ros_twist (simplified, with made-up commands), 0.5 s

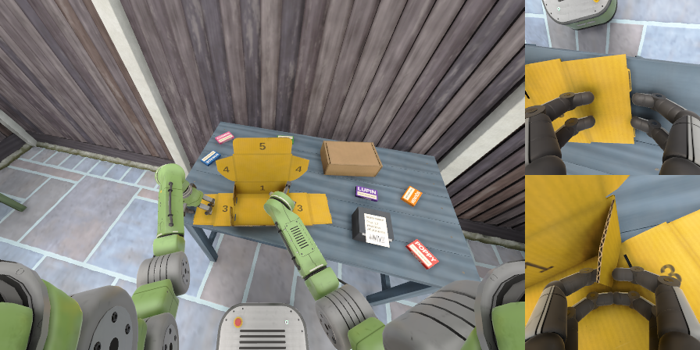R 548 -81 792, 55 -12 -83, -37 -92 -12, 0, tips 18 -8 130, 18 7 128, -18 6 128, -18 -5 128. L 517 258 784, 4 -18 -98, 17 97 -17, 47, tips 19 32 130, 18 -31 131, -18 -31 131, -18 34 131. Base. Head 0 52. Camera 104 1 1552, 62 0 -79, 0 -100 0

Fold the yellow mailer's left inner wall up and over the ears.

right_twist: {linear: {x: 0.000, y: 0.000, z: 0.000}, angular: {x: 0.00, y: 0.00, z: 0.00}}
right_gripper: {position: 0.000}
right_thumb: {thumb_x: 0.000, thumb_y: 0.000, thumb_z: 0.000}
right_index: {index_x: 0.000, index_y: 0.000, index_z: 0.000}
right_middle: {middle_x: 0.000, middle_y: 0.000, middle_z: 0.000}
right_ring: {ring_x: 0.000, ring_y: 0.000, ring_z: 0.000}
left_twist: {linear: {x: 0.001, y: -0.002, z: 0.021}, angular: {x: -0.32, y: -0.55, z: 0.05}}
left_gripper: {position: 0.047}
left_thumb: {thumb_x: -0.002, thumb_y: 0.001, thumb_z: 0.000}
left_index: {index_x: 0.000, index_y: 0.000, index_z: 0.000}
left_middle: {middle_x: 0.000, middle_y: 0.000, middle_z: 0.000}
left_ring: {ring_x: 0.000, ring_y: -0.003, ring_z: 0.001}
cmd_vel: {linear: {x: 0.000, y: 0.000}, angular: {z: 0.000}}
head: {pan: 0.00, tilt: 0.00}
